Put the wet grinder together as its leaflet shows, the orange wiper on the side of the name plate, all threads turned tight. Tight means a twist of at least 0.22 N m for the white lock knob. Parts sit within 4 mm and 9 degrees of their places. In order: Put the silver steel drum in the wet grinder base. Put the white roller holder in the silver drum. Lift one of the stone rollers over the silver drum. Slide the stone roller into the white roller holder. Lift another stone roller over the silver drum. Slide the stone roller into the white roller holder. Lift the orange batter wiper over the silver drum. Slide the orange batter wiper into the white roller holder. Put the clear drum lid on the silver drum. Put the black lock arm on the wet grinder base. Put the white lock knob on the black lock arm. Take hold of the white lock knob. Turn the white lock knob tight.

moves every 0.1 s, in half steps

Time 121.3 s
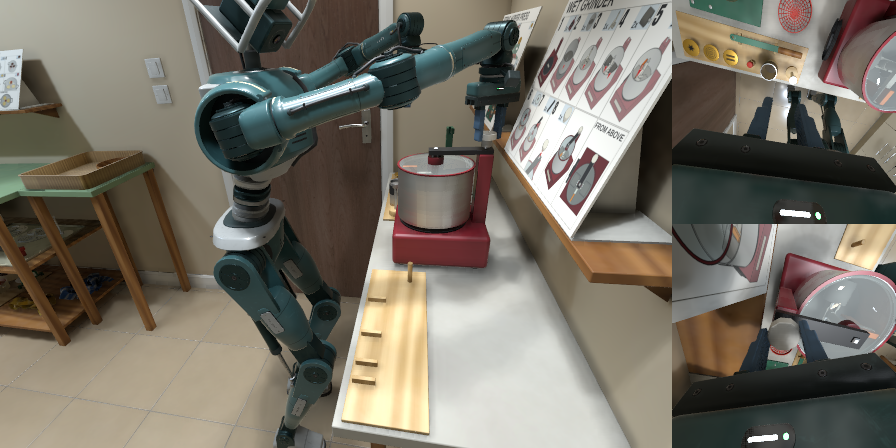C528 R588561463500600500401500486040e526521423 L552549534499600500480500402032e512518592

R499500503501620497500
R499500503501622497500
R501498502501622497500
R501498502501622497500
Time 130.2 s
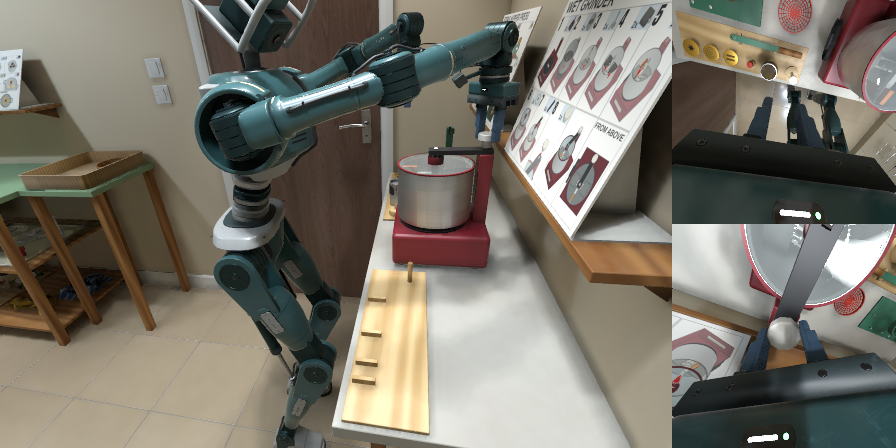C528 R588561463500600500462500592040e526520423 L552549534499600500480500402032e512518592

hold
R500500500
R500502500500492500500
R500500500498450501500
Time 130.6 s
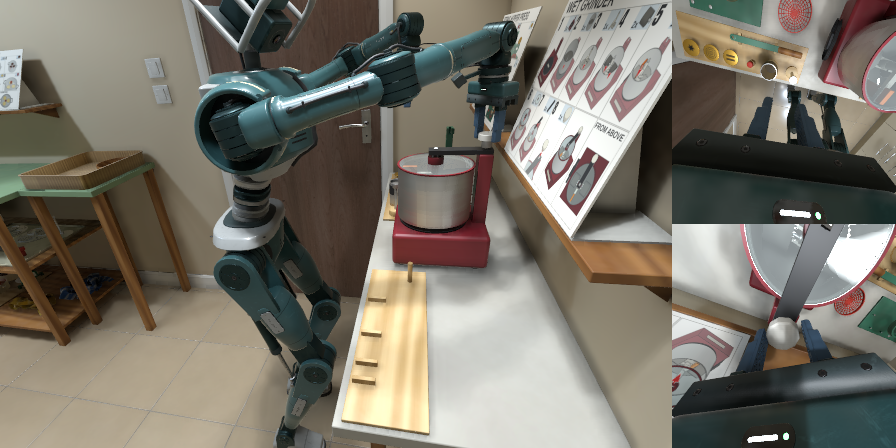C528 R587561464501600500460500592046e526520423 L552549534499600500480500402032e512518592

R500500500498406501500
R500500500500384500500
R500500500500380500500
R500500500500378500500
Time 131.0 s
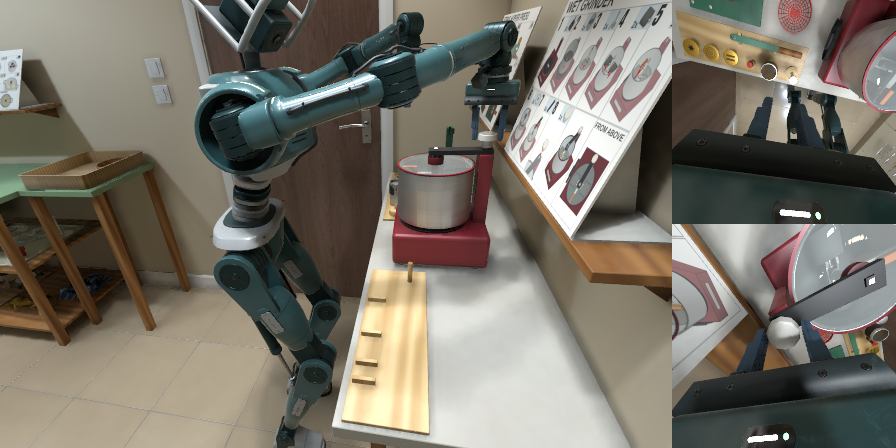C528 R588561464501600500407501538046e526520422 L552549534499600500480500402032e512518592

R500502500498378501500
R500500500498378501500
R501500502500378500500
R500500500500380500500
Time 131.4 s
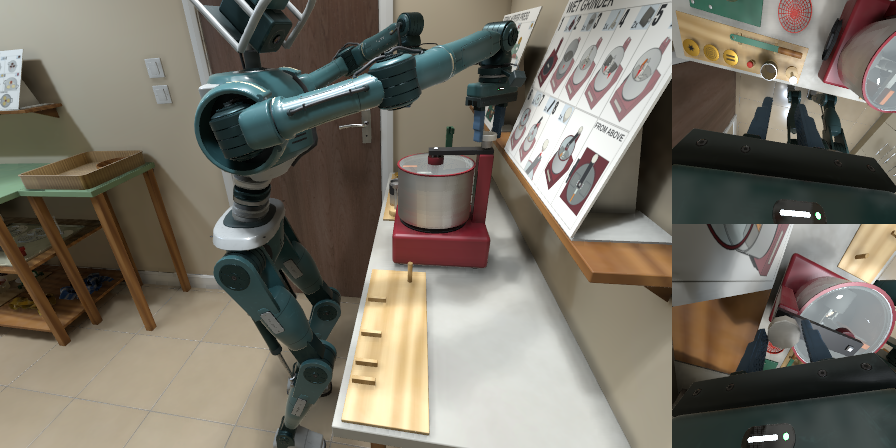C528 R588561464501600501413501450046e526521423 L552549534499600500480500402032e512518592

R499500498498380501500
R500500500498378501500
R501500502500378500500
R500500500500380500500
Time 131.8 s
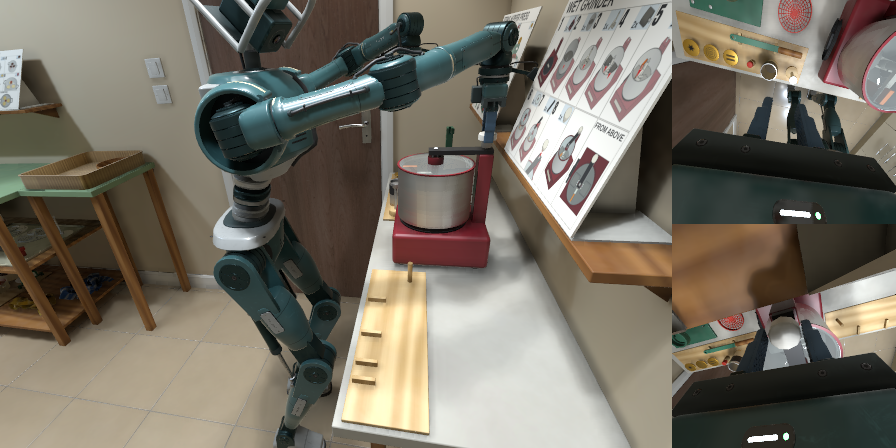C528 R588561464500600501484501401046e526521423 L552549534499600500480500402032e512518592

R499500498498388501500
R499500498498428501500
R500500500500472500490
R500500500
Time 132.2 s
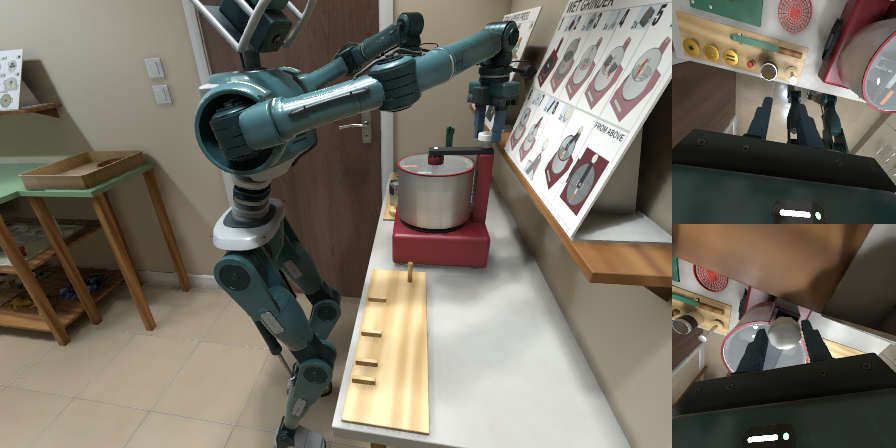C528 R587561464500600500538500407046e526522423 L552549534499600500480500402032e512518592

hold
hold
R499500503500508500500
R499500503500550500500
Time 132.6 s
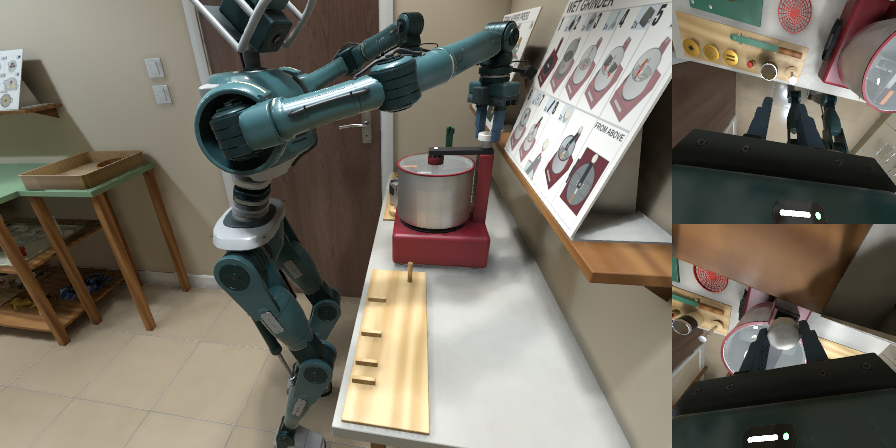C528 R588561463500600500536500407040e526522423 L552549534499600500480500402032e512518592

R499500503500596500500
R499500503500618500500
R499500503502620499500
R499500503502620499500
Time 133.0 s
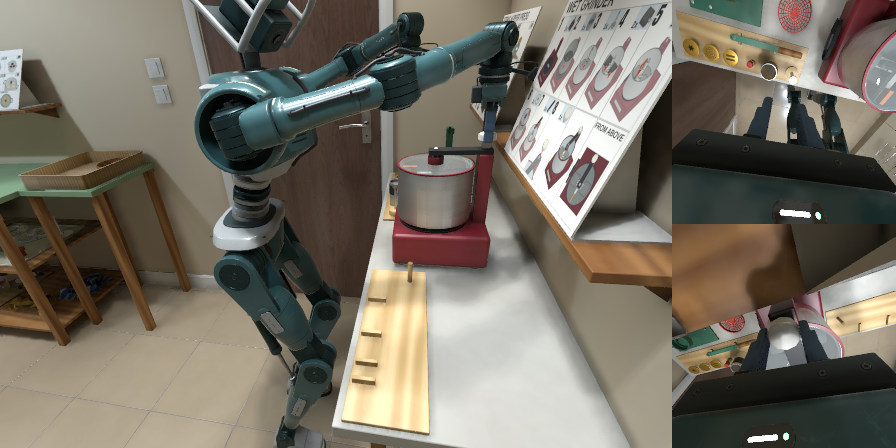C528 R588561463500600500460500408040e526521423 L552549534499600500480500402032e512518592

R501500502502622499500
R501500502502622499500
R501500502502622499500
R501500502502622499500
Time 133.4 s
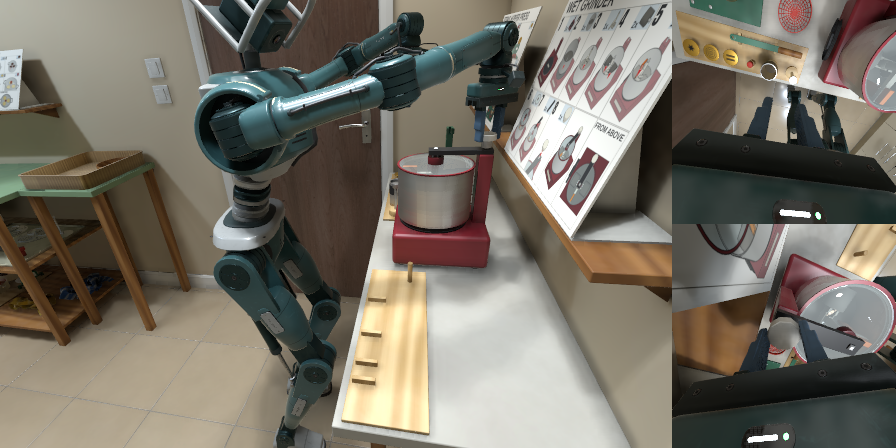C528 R588561463500600500403500475040e526521423 L552549534499600500480500402032e512518592

R501500502502622499500
R501500502501620497500
R501500502501620497500
R501500502501622497500
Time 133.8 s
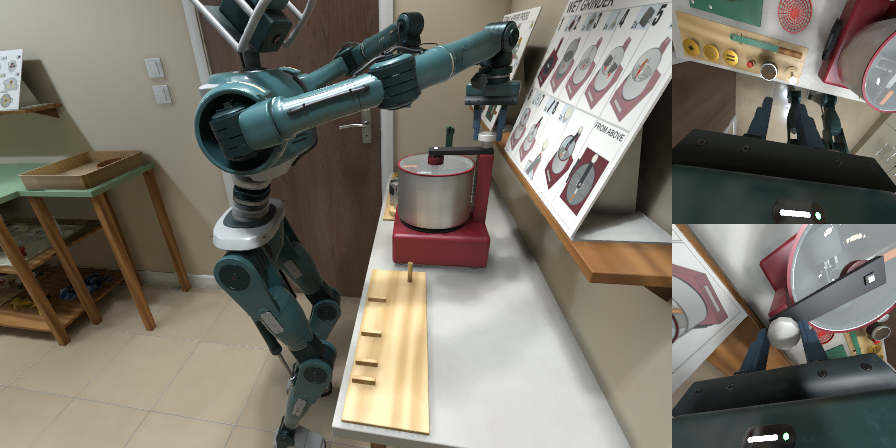C528 R588561463500600500420500559040e526521423 L552549534499600500480500402032e512518592

R500500500499614498500
R500500500499572498500
R500500500499526498510
R501500502499504498506
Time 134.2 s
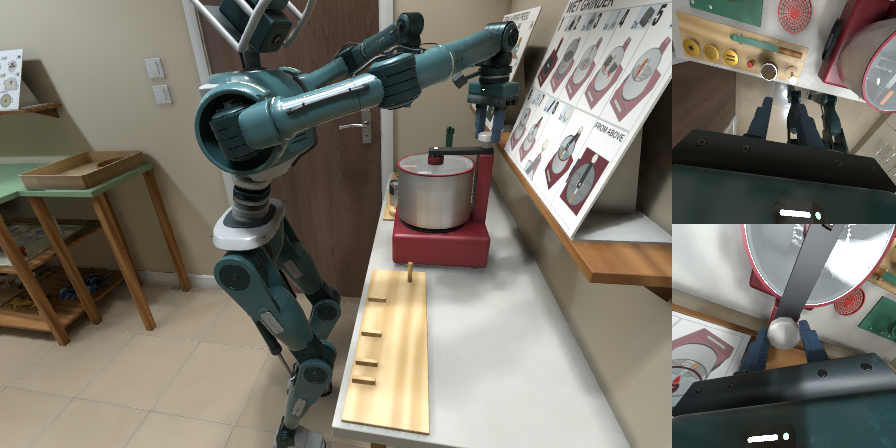C528 R588561464500600500462500593046e526520423 L552549534499600500480500402032e512518592

R500500500
hold
R501500497500492500500
R500500500498450501500
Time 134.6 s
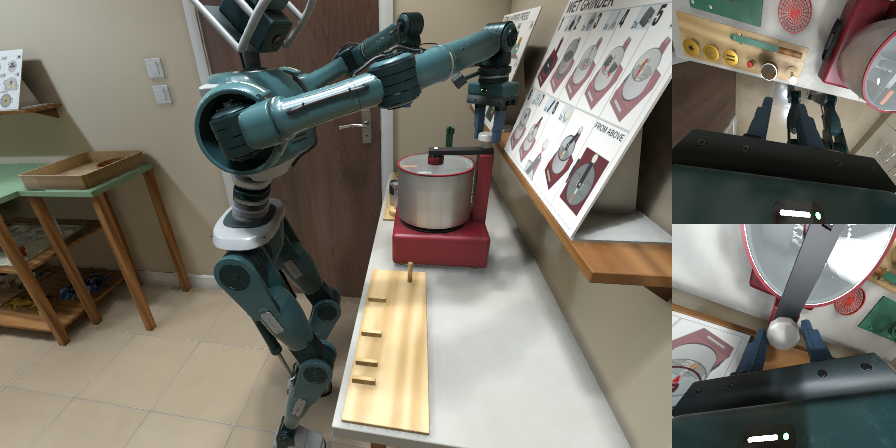C528 R588561464501600500460500592046e526520422 L552549534499600500480500402032e512518592

R500500500498406501500
R501500502500384500500
R500500500500380500500
R500500500500378500500
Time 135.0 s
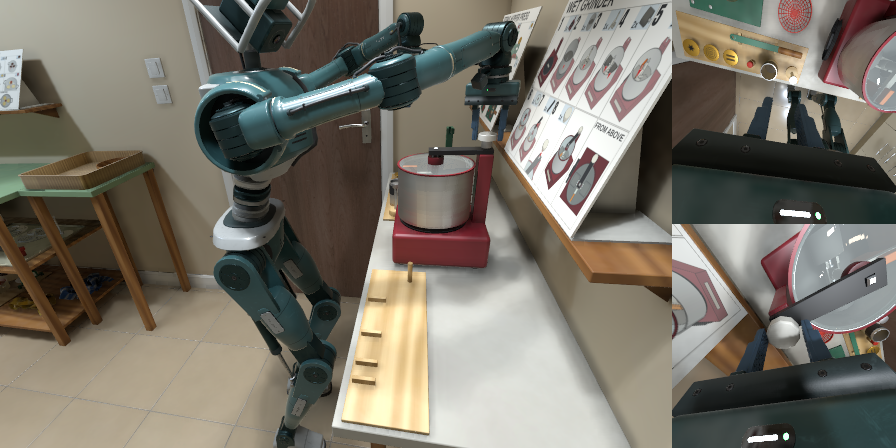C528 R588561464501600500407501537046e526521422 L552549534499600500480500402032e512518592

R500500500498378501500
R500500500498378501500
R498500501498378501500
R500500500500380500500
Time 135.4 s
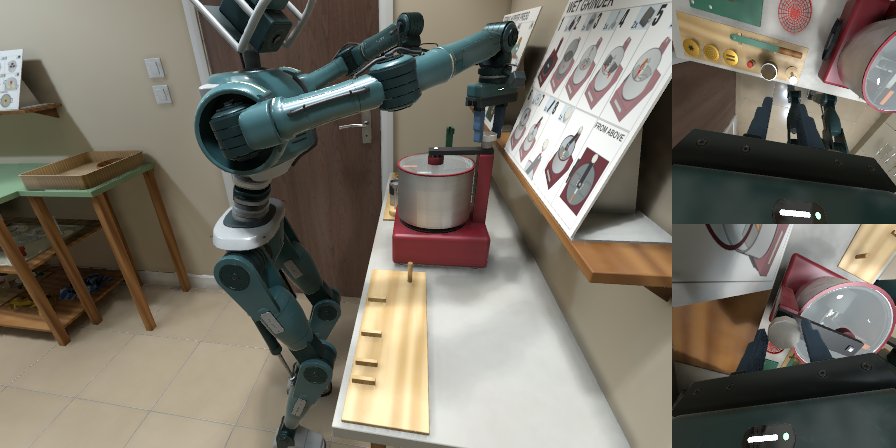C528 R587561464500600500413501450046e526521423 L552549534499600500480500402032e512518592

R500500500500380500500
R500500500498378501500
R500500500498378501500
R500500500498378501500
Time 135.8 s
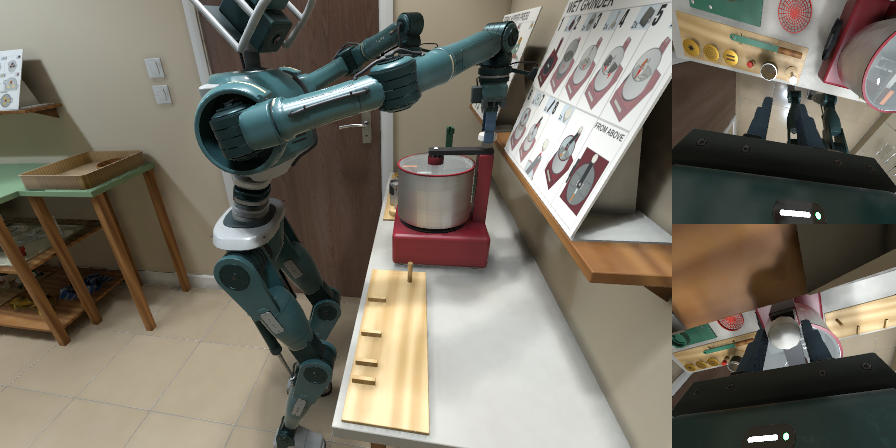C528 R588561464500600500474500404046e526522423 L552549534499600500480500402032e512518592

R499500498500388500500
R500500500500428500500
R500500500500474500490
hold
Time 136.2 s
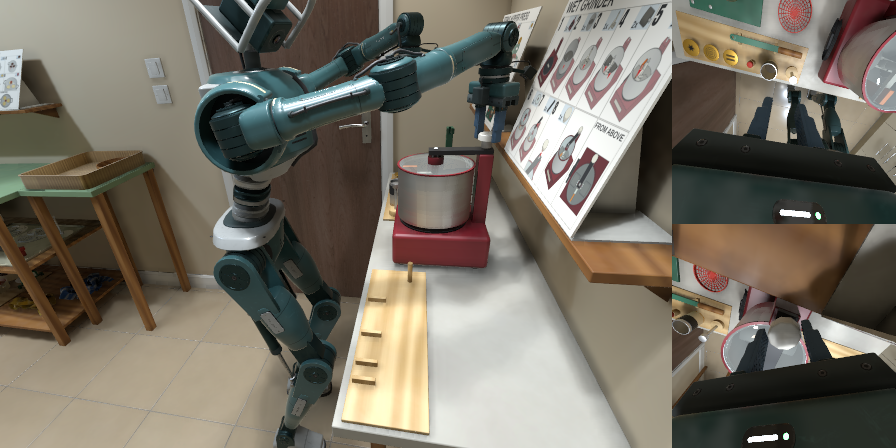C528 R588561464500600500538500407043e526522423 L552549534499600500480500402032e512518592

hold
hold
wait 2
R499500503501550502500
R499500503500600500500
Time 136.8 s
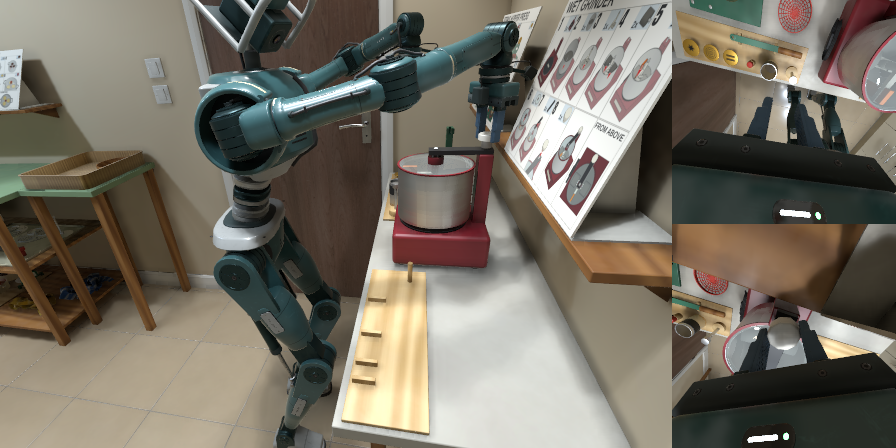C528 R588561463500600500524500403040e526522423 L552549534499600500480500402032e512518592

R499500503500618500500
R499500503502620499500
R499500503502622499500
R499500503502622499500
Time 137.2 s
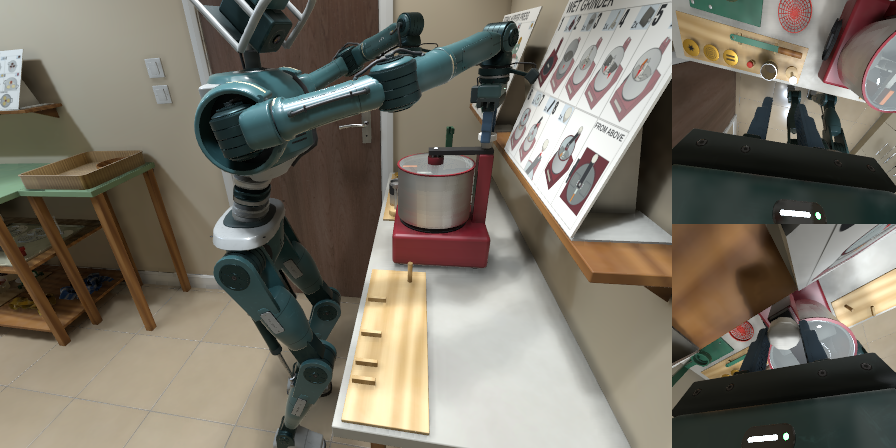C528 R588561463500600500440500420040e526522423 L552549534499600500480500402032e512518592

R501500502502622499500
R501500502502622499500
R501500502502620499500
R501500502501620497500
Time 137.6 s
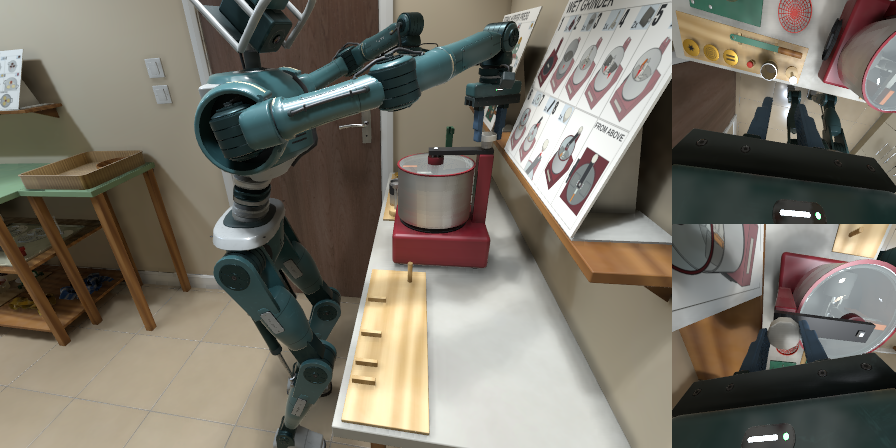C528 R588561463500600500400500496040e526521424 L552549534499600500480500402032e512518592

R501500502501622497500
R501500502501622497500
R501500502501622497500
R500500500499614498500e496488497
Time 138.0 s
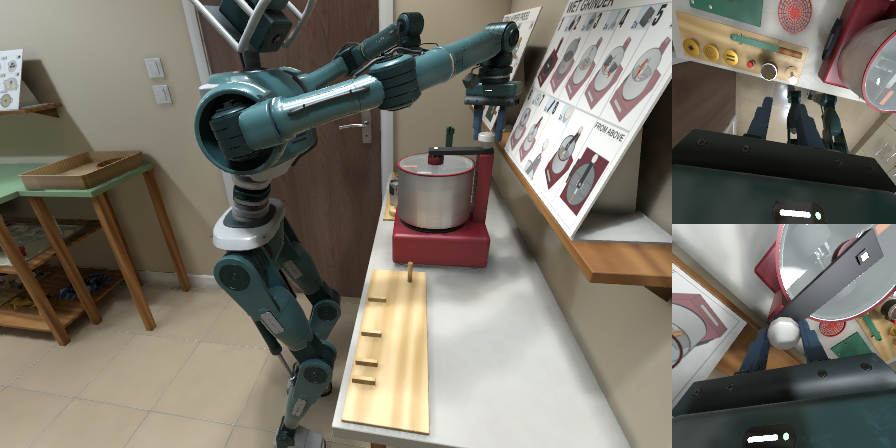C528 R588561463500600500435500576040e526521423 L552549534499600500480500402032e512518592

R500500500499572498500
R500500500499526498510
R501500502499504498506
hold
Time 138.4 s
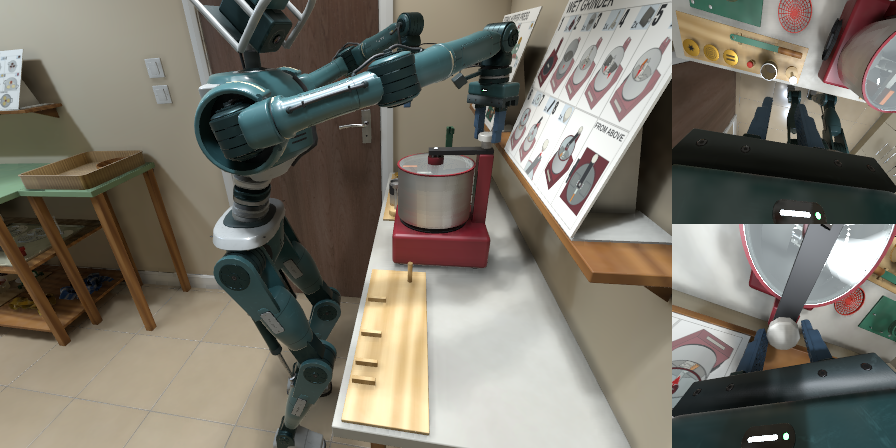C528 R588561464500600500462500593046e526520423 L552549534499600500480500402032e512518592

hold
R499500498498492501500
R499500498498450501500
R500500500500406500500
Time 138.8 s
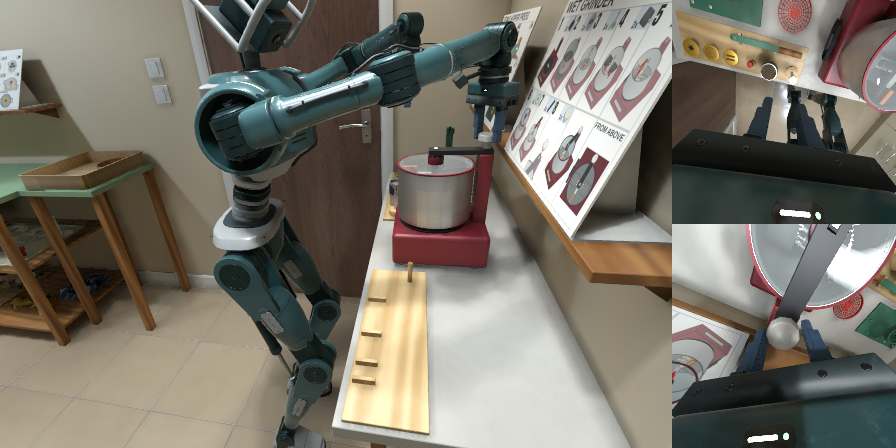C528 R587561464500600499449501586046e526520423 L552549534499600500480500402032e512518592

R500500500500384500500
R500500500500378500500
R500500500500378500500
R500500500500378500500
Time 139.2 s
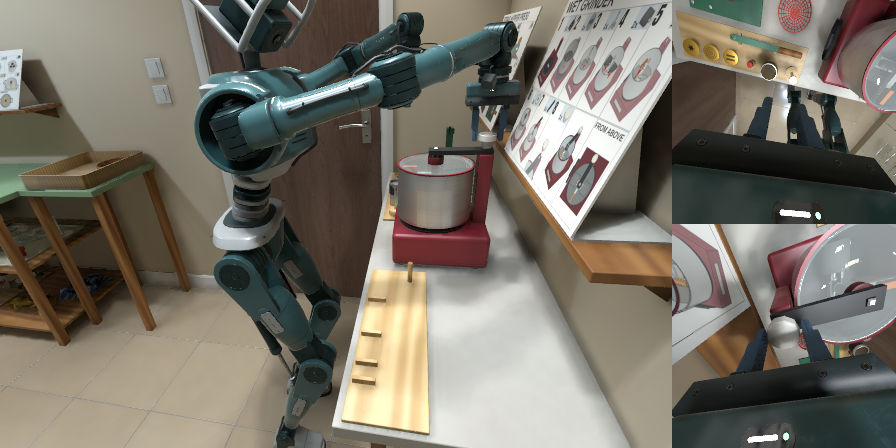C528 R588561464501600501401501516046e526520422 L552549534499600500480500402032e512518592

R500500500498378501500
R500502500498378501500
R500502500500380500500
R500500500500380500500
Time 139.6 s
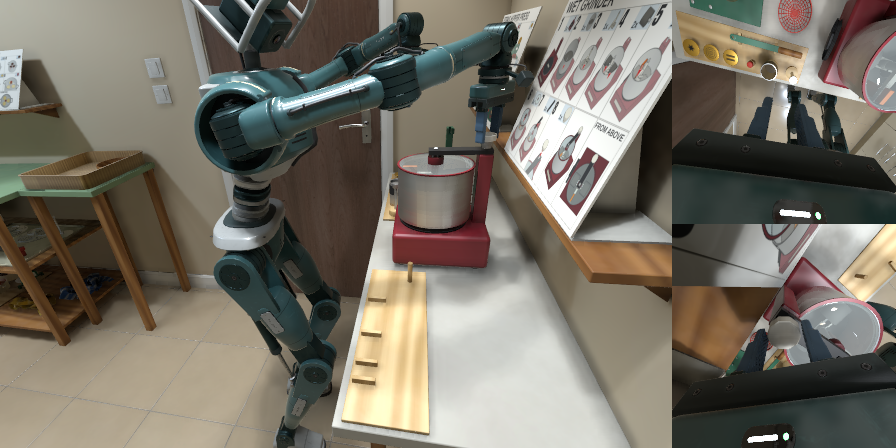C528 R588562464500600501426501433046e526521422 L552549534499600500480500402032e512518592

R500500500500378500500
R498500501498378501500
R500500500498380501500
R500500500500388500500
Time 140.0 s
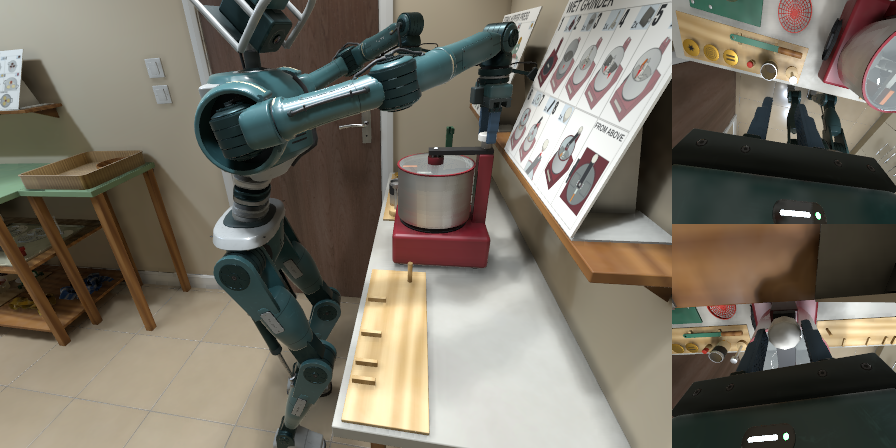C528 R587561464500600500507500400046e526522423 L552549534499600500480500402032e512518592

R500500500500428500500
R500500500500472500490
hold
hold
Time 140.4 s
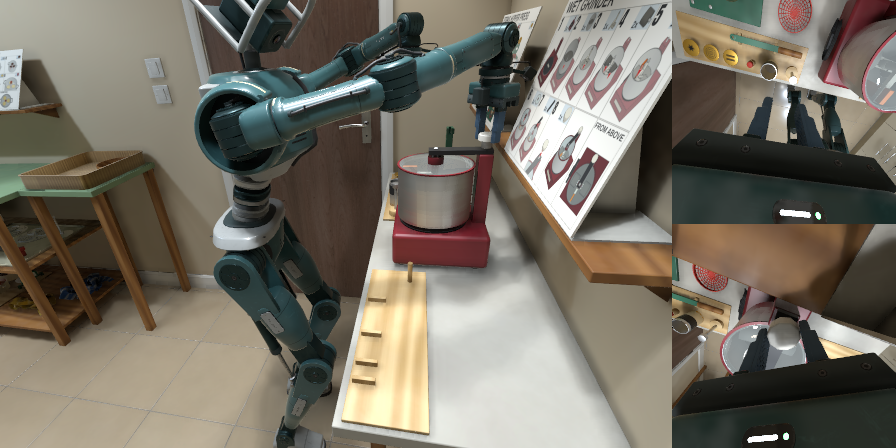C528 R588562463500600500538501408041e526522423 L552549534499600500480500402032e512518592

hold
R499498503500508500500
R499500503500550500500
R499500503500596500500
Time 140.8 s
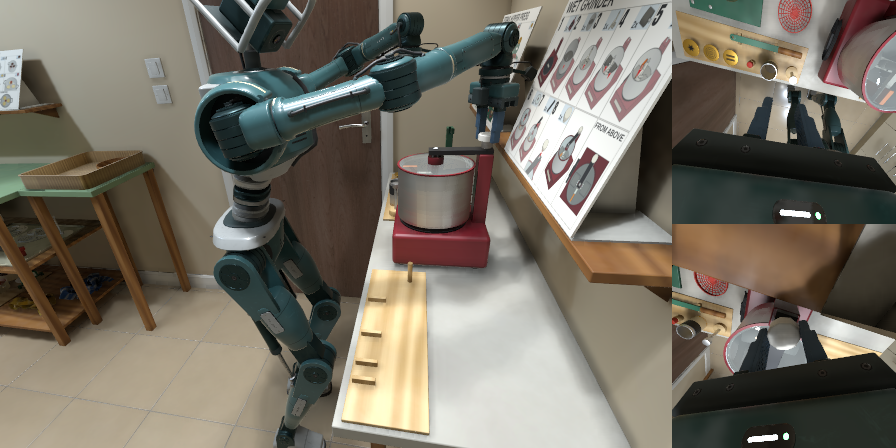C528 R588562463500600500532501405040e526522423 L552549534499600500480500402032e512518592

R499500503500618500500
R501500502500622500500
R501500502502622499500
R501500502502624499500
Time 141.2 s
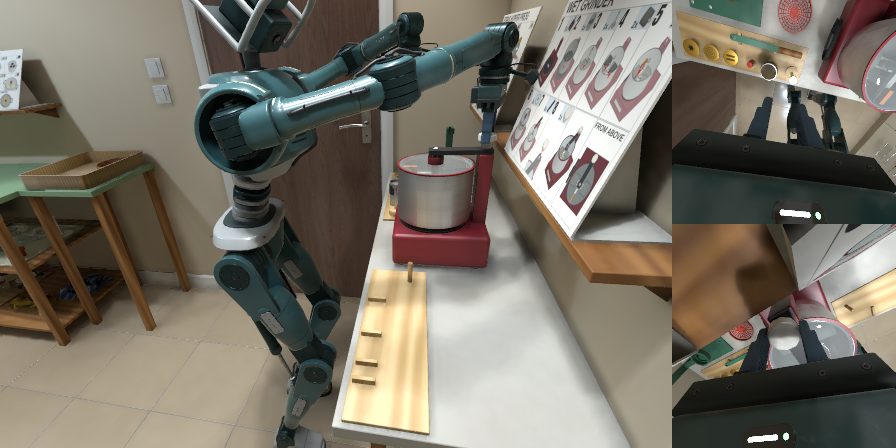C528 R588562463500600500441500419040e526521423 L552549534499600500480500402032e512518592

R501500502502624499500
R501500502502622499500
R501500502501620497500
R501500502501620497500
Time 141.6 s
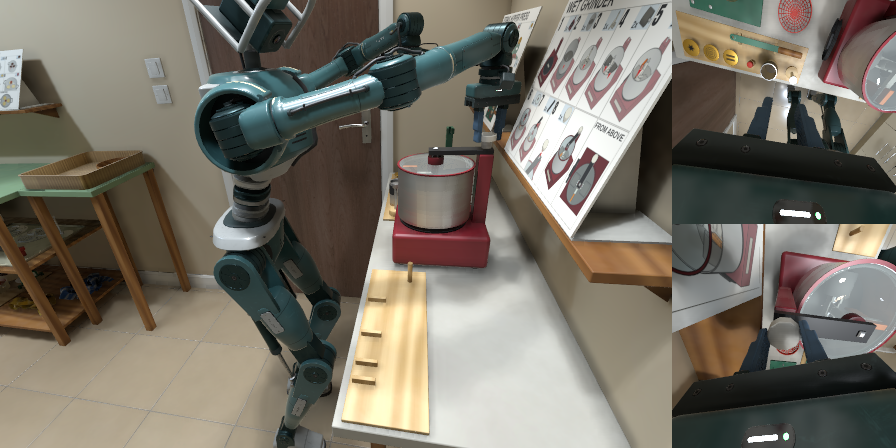C528 R588562463500600500400500497040e526521423 L552549534499600500480500402032e512518592

R501498502501622497500
R500498500501622497500
R500498500501620497500
R500498500499614498500
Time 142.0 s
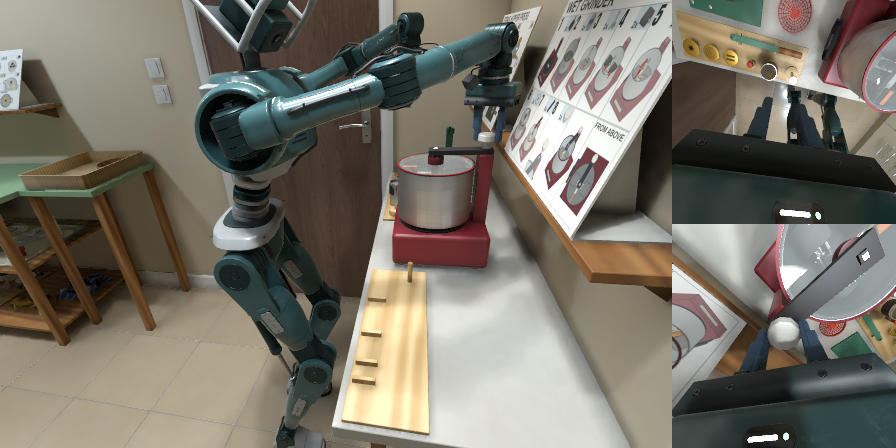C528 R588562463500600500435500576040e526521422 L552549534499600500480500402032e512518592

R500498500499572498500
R500498500499526498510
R500498500498504501506
R500500500498500501500
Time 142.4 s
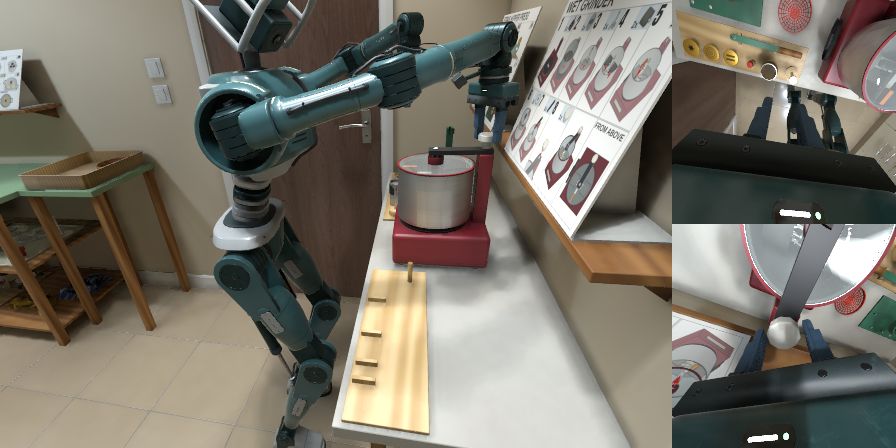C528 R588561463500600500462500593050e526520423 L552549534499600500480500402032e512518592

hold
R500502500500492500500
R500500500500450500500
R500500500500406500500
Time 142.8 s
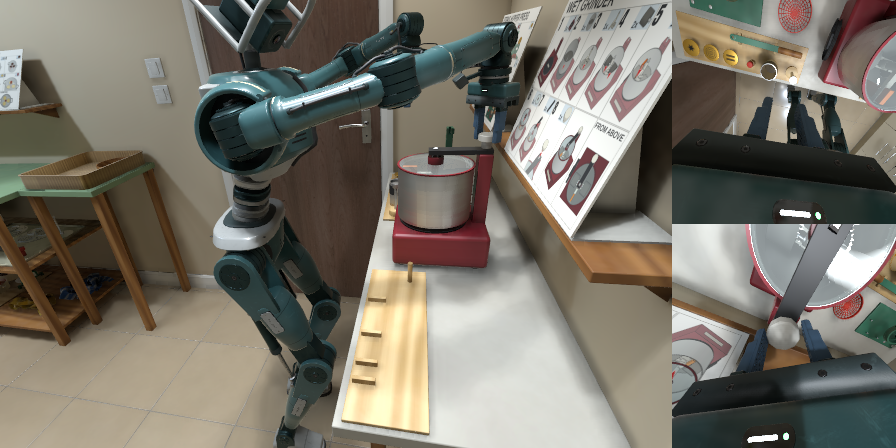C528 R588562464500600500449500586046e526520423 L552549534499600500480500402032e512518592

R500500500500384500500
R500500500500380500500
R500500500500378500500
R500500500500378500500
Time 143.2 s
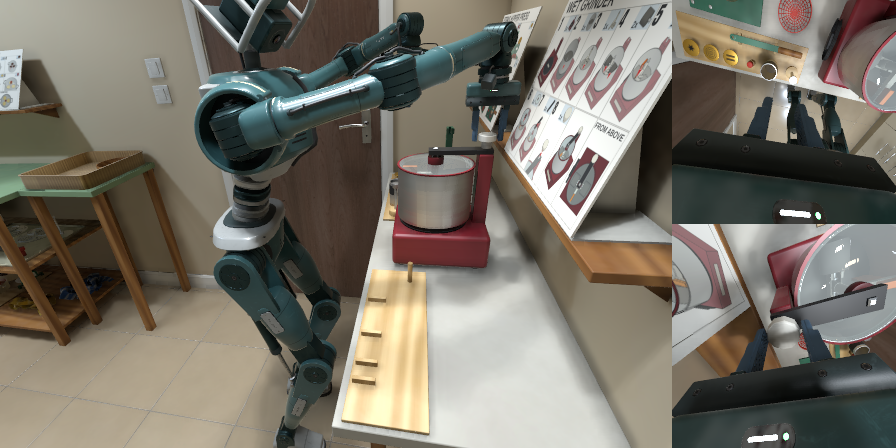C528 R588561464501600501401501516046e526521422 L552549534499600500480500402032e512518592

R500500500498378501500
R500500500498378501500
R498500501500380500500
R500500500500380500500
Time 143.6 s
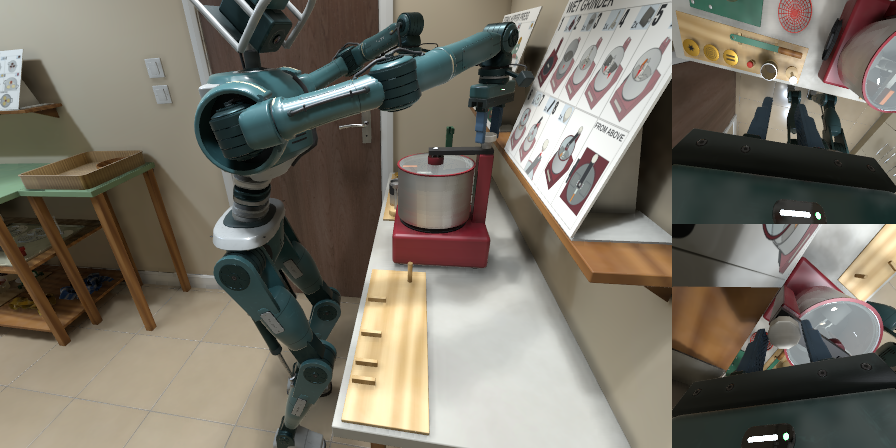C528 R587562464500600501426501433046e526522423 L552549534499600500480500402032e512518592

R500500500500378500500
R500500500498378501500
R500500500498378501500
R500500500500388500500
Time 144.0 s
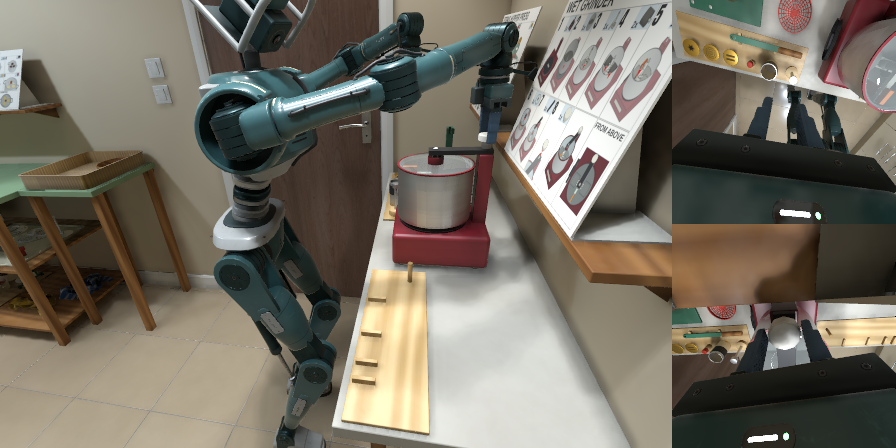C528 R588561464500600500507500400046e526522423 L552549534499600500480500402032e512518592

R500500500500428500500
R499500498500474500490
R500500500500496500500
hold
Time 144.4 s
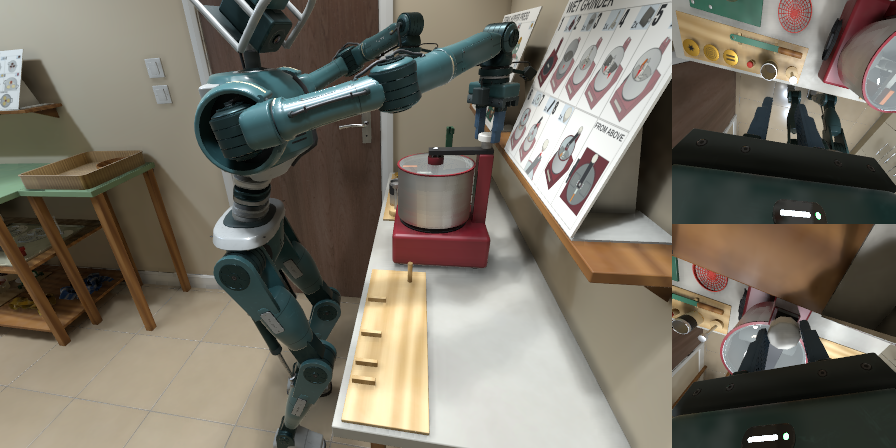C528 R587561463500600500538501407041e526522423 L552549534499600500480500402032e512518592

hold
hold
hold
R501500502500550500500
R501500502500600500500
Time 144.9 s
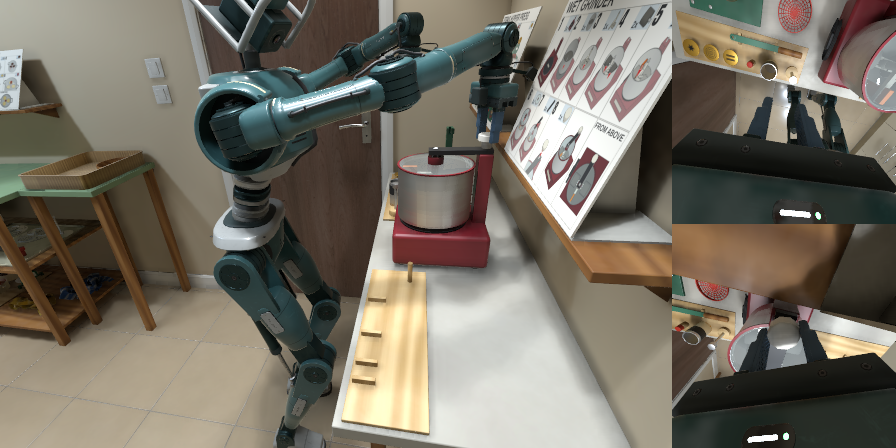C528 R587562463499600500515500401040e526522423 L552549534499600500480500402032e512518592

R501500502500620500500
R501500502502622499500
R501500502502622499500
R501500502502622499500
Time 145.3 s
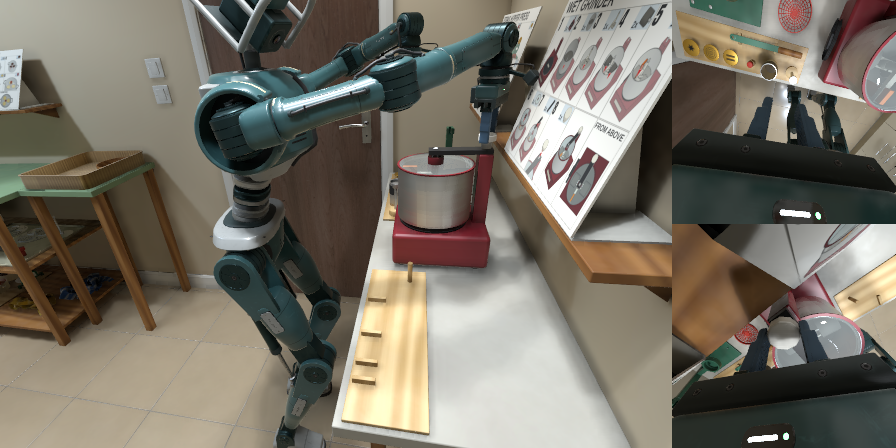C528 R588562464500600500432500427040e526522423 L552549534499600500480500402032e512518592

R501500502502622499500
R501500502501622497500
R501500502501620497500
R500500500501620497500
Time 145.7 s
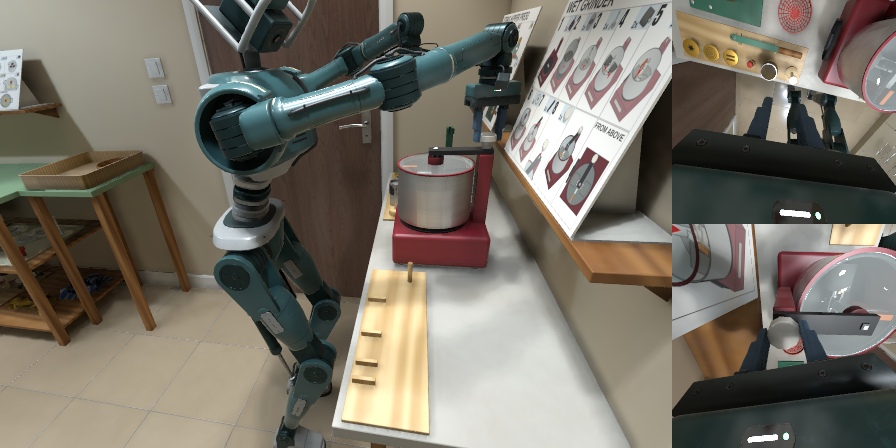C528 R588562464500600500400500507040e526521423 L552549534499600500480500402032e512518592

R500500500501622497500
R500500500501622497500
R500500500499622498500
R500500500499614498500
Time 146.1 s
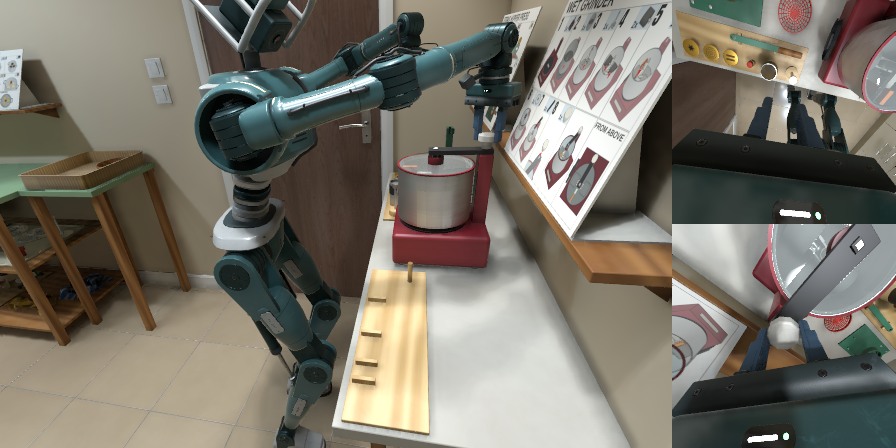C528 R588562464500600500444500583040e526521423 L552549534499600500480500402032e512518592

R500500500499572498500
R498500501499526498510
R498500501500504500506
R500500500
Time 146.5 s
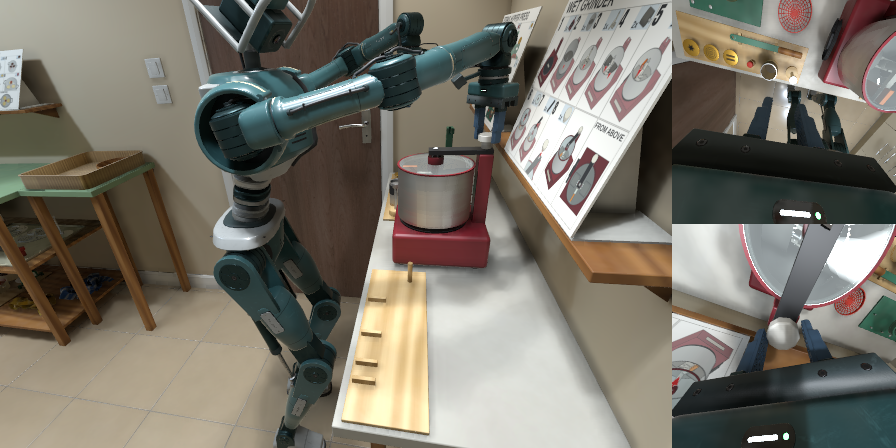C528 R587562464500600500462500593046e526521422 L552549534499600500480500402032e512518592

hold
R500500500498492501500
R500500500498450501500
R500500500499406498500
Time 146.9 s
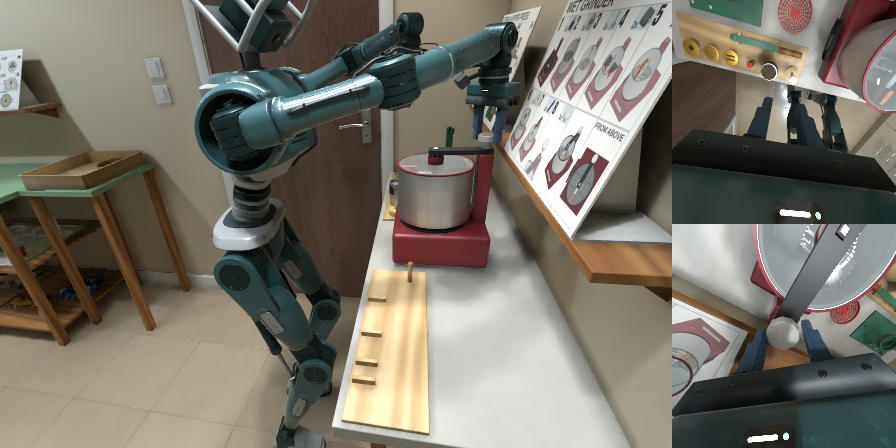C528 R588562464500600500441501581046e526521423 L552549534499600500480500402032e512518592

R500500500500382500500
R502500499500378500500
R500500500500378500500
R500500500500380500500
